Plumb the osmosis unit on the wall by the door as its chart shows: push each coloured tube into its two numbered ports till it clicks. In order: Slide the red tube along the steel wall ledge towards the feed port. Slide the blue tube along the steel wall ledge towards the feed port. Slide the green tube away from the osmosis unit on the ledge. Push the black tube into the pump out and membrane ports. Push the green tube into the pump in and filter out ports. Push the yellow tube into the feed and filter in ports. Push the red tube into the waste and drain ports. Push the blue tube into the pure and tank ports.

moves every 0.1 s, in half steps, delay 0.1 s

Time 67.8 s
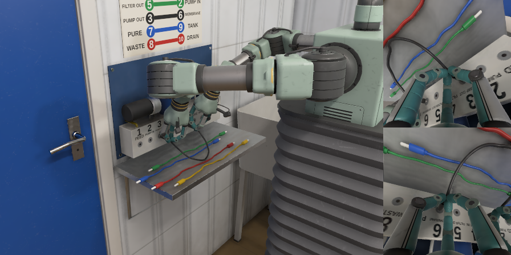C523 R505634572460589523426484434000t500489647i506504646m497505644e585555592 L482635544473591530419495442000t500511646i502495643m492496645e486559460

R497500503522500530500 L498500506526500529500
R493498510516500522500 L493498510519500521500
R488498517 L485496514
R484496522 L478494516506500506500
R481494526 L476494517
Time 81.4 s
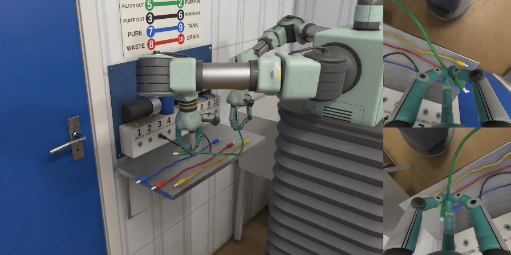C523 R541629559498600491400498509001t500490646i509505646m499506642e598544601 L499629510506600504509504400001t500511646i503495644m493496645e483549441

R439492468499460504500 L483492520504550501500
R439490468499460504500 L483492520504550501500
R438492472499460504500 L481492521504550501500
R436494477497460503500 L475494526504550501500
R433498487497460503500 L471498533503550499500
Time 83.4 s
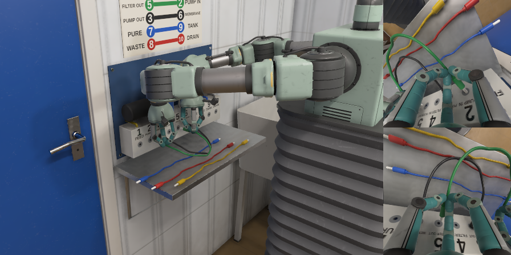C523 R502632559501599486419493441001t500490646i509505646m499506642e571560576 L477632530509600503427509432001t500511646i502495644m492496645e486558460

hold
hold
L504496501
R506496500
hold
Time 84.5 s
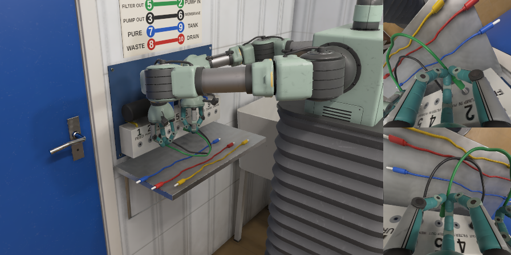C523 R502632560501599486419493442001t500490646i509505646m499506642e571560576 L477632531510600503427509433001t500511646i502495644m492496645e486558462

R487504506501520503500 L493514517492516493500
R484506510501516503500 L492512518
R486506512 L490510518498506499500
R488502513505504504500 L491502514502502507500
R491500510508502507500 L490494512508502513500
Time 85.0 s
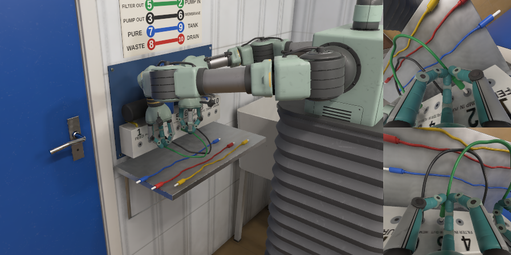C523 R498633561499599487413493451001t500490646i509505646m499506642e569561573 L475635534513599498422509438001t500511646i502495644m492496645e488561469

R494496506514500515500 L494490506515500519500
R501496504520500523500e516482530 L497488503521500526500
R503496503526500531500 L502492501524500529500
R506498502528500536500 L502494501526500531500
R506500500532500539500 L502498501528500532500
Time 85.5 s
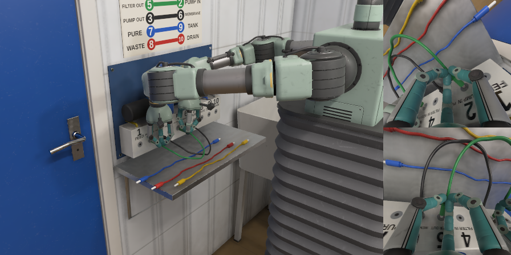C523 R497634562487599499414488450001t500490646i509505646m499506642e573558579 L474634535500600508421505439001t500511646i502495644m492496645e486560461

R506502500532500539500 L502500501529500534500
R504500499532500539500 L502502501531500535500
R504500499532500539500 L504502499534500538500
R504500501532500539500 L504502499534500538500
R502500501530500537500 L504500501535500541500
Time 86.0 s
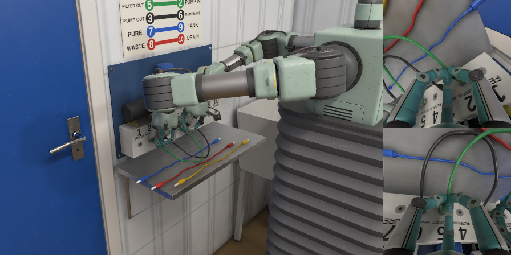C523 R497635563464591519418478446001t500490646i509505646m499506642e577555584 L473635535478594527420499439001t500511646i502495644m492496645e485564450

R500498500527500534500 L503498503531500535500t500481489
R496498505523500528500e499514497 L498498506526500529500
R493498510517500520500 L491496510519500521500
R489498515 L485496514
R485494520 L480494517
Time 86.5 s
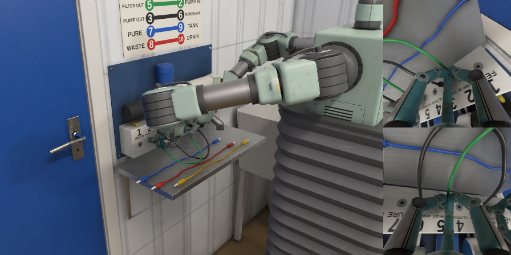C523 R496635563448579531423472442001t500490646i509505646m499506642e577558584 L473636535461582542421494439000t500511646i502495644m492497645e486570443

R482494524 L477492518
R482494524 L477494518
R483496522 L476494517
R484496522 L481496515
hold
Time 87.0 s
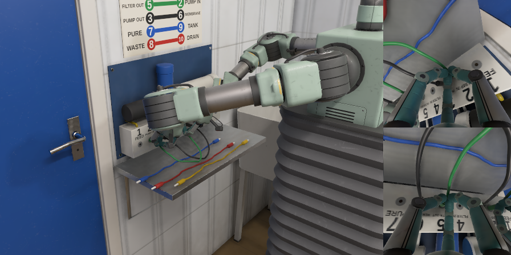C523 R495635564447578532424472442001t500490646i509505646m499506642e576558583 L472635537461581543421494439000t500510646i502495644m492497644e486570445

hold
hold
R494496513 L486496510
R497496510 L492496506
R503496503 L497496501
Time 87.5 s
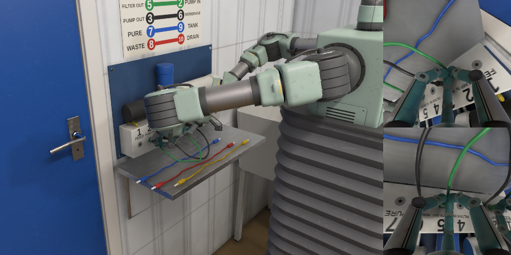C523 R495635564447578532424472442001t500490646i509505646m499506642e577558583 L472635537461581543421494439000t500510646i502495644m492497644e486570445

R509496499 L506496495
R512496495 L508496494
R512496495 L511496493
R510496495 L510496495
hold
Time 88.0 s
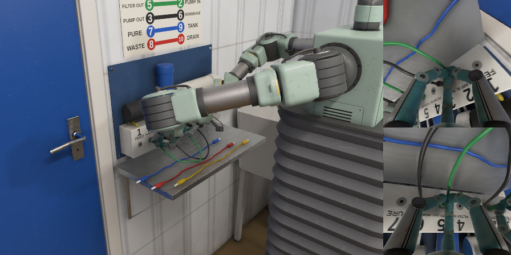C523 R496635563447578533424472442001t500490646i509505646m499506642e577558584 L473635536460581543421494439000t500511646i502495644m492497645e485570443

hold
hold
hold
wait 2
R504498499t500515491i480489486m511490491 L502498501t500484490i486511488m518508487
Rt500505496i491495493m501496497 L501498503t500493495i497505496m508502495
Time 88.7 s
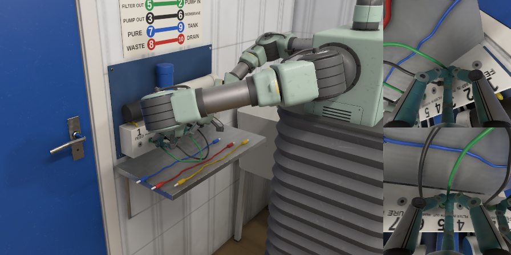C523 R496635563446578533424472442001t500490646i509505646m499506642e577558584 L473635536460581543421493439000t500511646i502496643m492498644e486570443

Rt500494500i503502499m489503503 Lt500505499i510497501m495495500
R504496499t500490501i508505501m485505504 L502496501t500509500i515494503m491493502
R508490496498502499500t500490502i510505502m484505505 L505488497501498498500t500509501i517494505m491492503
R512480495496504499500t500494501i509504502m491503503 L509480492499494497500i516494505m494496502
R521462492495508496500t500499501i503501501 L516464484500488494500t500501501i513496504
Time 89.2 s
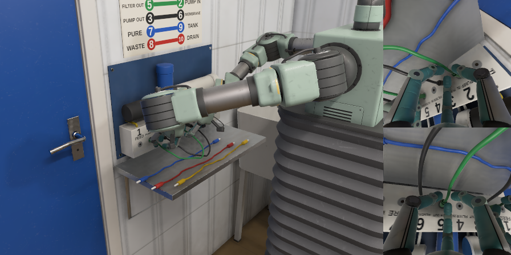C523 R497634563447578533423472443024t500480647i518510647m483510646e577557584 L473634535460581543422494438023t500520646i516490646m483490646e486570443

R531450487493510496500t500501500m499500500 L524452478499484491500i509498502e494466500
R546448487490514493500i499500500 L531448468497476489500
R559456487486518491500 L537452462497468484500i501500500
R569466493483524488500 L542462455495462482500i495502499
R575474496481526486500 L542470453496458480500i493502499
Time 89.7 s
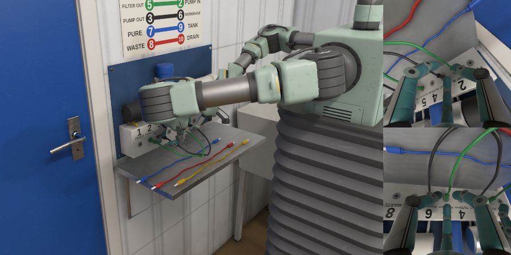C523 R505626560453583532417472452024t500480647i518510647m483510647e579549587 L478627529460585536432499426028t500520647i523488648m482490647e484564441

R575478501481528486500 L540474452497456478500
R575482507481528486500 L536480453497456478500i497501499
R575486514481528486500 L529484457497456476500
R574490524480528485500 L523490459495456475500
R572494531480526485500 L516492463495456475500
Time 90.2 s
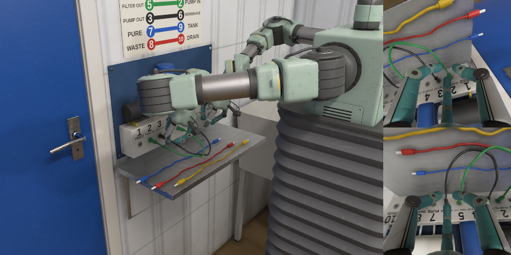C523 R521623562468591527407475474024t500480647i518510647m483510647e584543592 L485623519466591522459507409024t500520647i517490646m482490647e484559440

R571496535480528485500 L513494464495454477500
R570496537481528486500 L511496466495454477500
R570496537481528486500 L511496466497454478500
R570496537481528486500 L511496466497456478500
R570498537479526487500 L511496466497456478500
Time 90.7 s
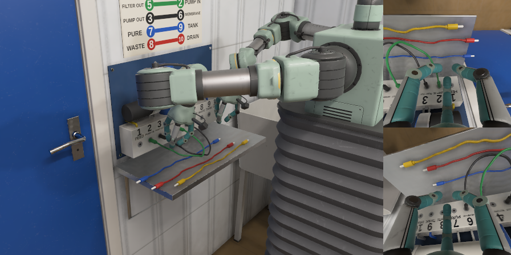C523 R533623569480596521402481492024t500480647i518510647m483510647e594540599 L486623513474596511487508401024t500520647i517490646m482490647e483555439

R570498537479528487500 L511496466497456478500
R570498537480528485500 L509496465497456476500
R570496537481528486500 L510496463497456476500
R568496536481526486500 L510496463497456476500
R568496536481526486500 L510496463495456477500
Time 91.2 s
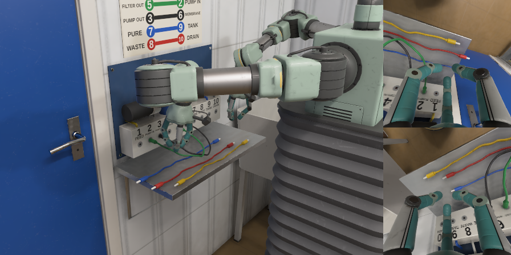C523 R546623575492599510401490512024t500480647i518510647m483510647e606539605 L488623506487599504517506402024t500520647i517490646m482490647e483552435

R567498534481526488500 L509498465497456478500
R558498529483522488500 L509498471496464480500
R545498523486518491500 L507498477499472485500
R529498515 L505496485499482491500
R515498507497506497500
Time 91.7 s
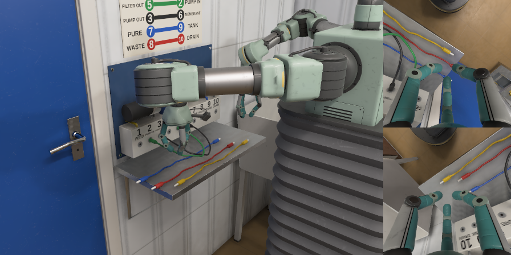C523 R556623580499600500404499526024t500480647i518510647m483510647e616539609 L490623500499600500539500408024t500520647i517490646m482490647e484551431

hold
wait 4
R502498501
hold
hold
hold
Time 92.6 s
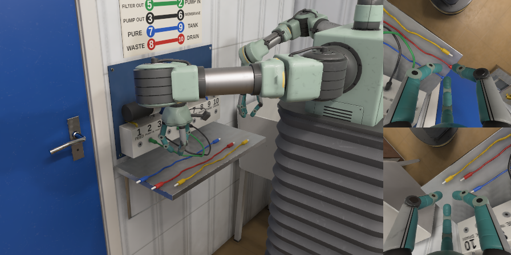C523 R557623581500600500404500527024t500480647i518510647m483510647e616539610 L490623500500600500541500409024t500520647i517490646m482490647e484551431

R499504496500506500500 L505504504500494500500
R496514492500512500500 L508514507500486500500
R492528487497522501500 L510528514501474498500
R486538483497530501500 L514538517501464498500
R483546480497534501500 L516546522503456499500
R481550479497538501500 L518550523503452499500
